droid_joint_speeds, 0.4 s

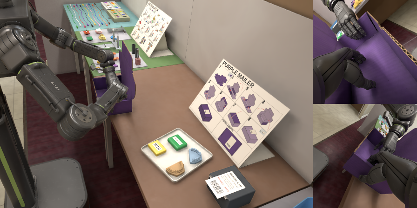R joints 35 50 -63 108 79 -53 -41, 391 -114 35, -3 2 -100, 11 99 2, 28, tips 12 31 105, 18 72 105, 3 70 105, -10 70 102, -23 65 91. L joints 36 33 -62 96 68 -56 -38, 434 39 15, 0 -1 -100, -12 99 -1, 63, tips 12 -5 105, 18 -81 106, 3 -80 105, -11 -81 102, -23 -82 89. Torso joints 773. Base. Camera 164 -1087 807, 35 73 -59, 92 -39 6

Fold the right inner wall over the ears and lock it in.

[-0.01, 0.02, 0.01, 0.00, 0.02, 0.01, -0.03, 0.72, -0.001, 0.011, 0.000, 0.000, 0.000, 0.000, 0.000, 0.000, 0.000, 0.000, 0.000, 0.000, 0.000, 0.000, 0.000, 0.00, 0.00, 0.00, 0.00, 0.00, 0.00, 0.00, 0.15, 0.000, 0.000, 0.000, 0.000, 0.000, 0.000, 0.000, 0.000, 0.000, 0.000, 0.000, 0.000, 0.000, 0.000, 0.000, 0.000, 0.000, 0.000, 0.000]
